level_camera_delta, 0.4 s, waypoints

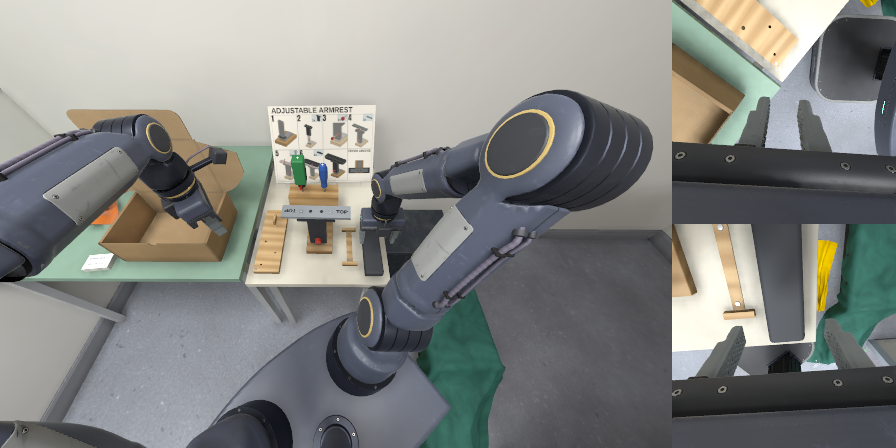R 123 585 379, 0 100 0, 100 0 1, 80. L -267 420 312, 11 99 7, 56 -1 -83, 28. Base. Camera 697, 0 80 60, 100 0 0

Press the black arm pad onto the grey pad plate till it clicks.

R500557500500500500500 L500500500 B500500500
